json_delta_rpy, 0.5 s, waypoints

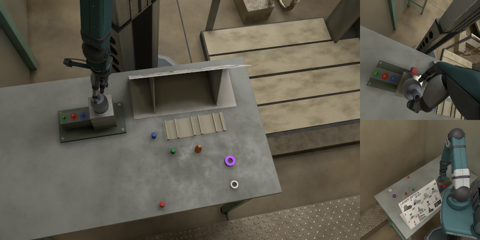R 171 -421 204, 30 -52 -80, -39 69 -60, 36, tips 15 12 124, 16 81 125, 7 45 63. Base. Camera 647 -678 1296, -18 32 -93, 75 65 8

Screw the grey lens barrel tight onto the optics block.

{"arm": {"position": {"x": -2.9, "y": -3.4, "z": -0.2}, "rotation": {"roll": 0.0, "pitch": 0.0, "yaw": 22.5}, "grip": 0.37, "thumb": {"thumb_x": 0.4, "thumb_y": 0.5, "thumb_z": -0.1}, "index": {"index_x": 0.0, "index_y": 0.2, "index_z": 0.0}, "middle": {"middle_x": 0.0, "middle_y": 0.0, "middle_z": -0.1}}, "base": {"forward": -0.1, "left": 0.0, "turn_left": 0.0}}
